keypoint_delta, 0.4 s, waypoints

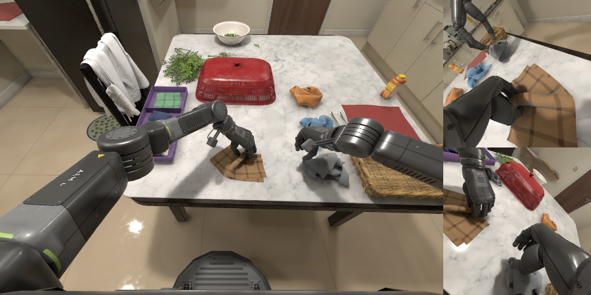R 267 527 372, 0 100 0, -20 0 98, 25, tips 15 27 124, 21 67 126, 4 67 125, -13 68 122, -28 70 110. L 78 628 431, 3 100 0, -98 3 21, 12, tips 15 -36 122, 21 -62 124, 4 -64 124, -13 -61 122, -28 -63 109. Base. Head 0 52. Camera 642, 0 80 60, 100 0 0

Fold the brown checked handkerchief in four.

R500500500501501496499501505t500500500i500500500m500500500r500499500l500500500 L503498492483497516496501508t500505502i500497501m500499501r500500500l500499500 B500500500 E499499
